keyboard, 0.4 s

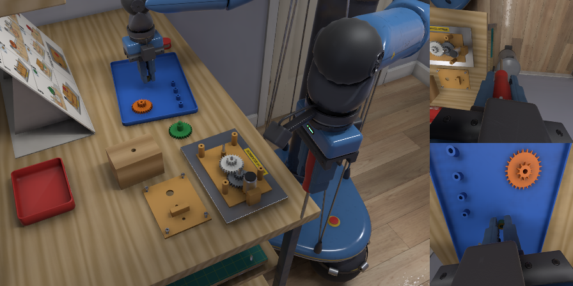R -183 680 920, 0 100 0, -89 0 -45, 12. L 152 487 405, -1 100 0, 34 0 -94, 27. Base. Camera 723, 0 72 70, 100 0 0

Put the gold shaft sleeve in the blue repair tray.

R> a1 f22 w2 x12 L> x26
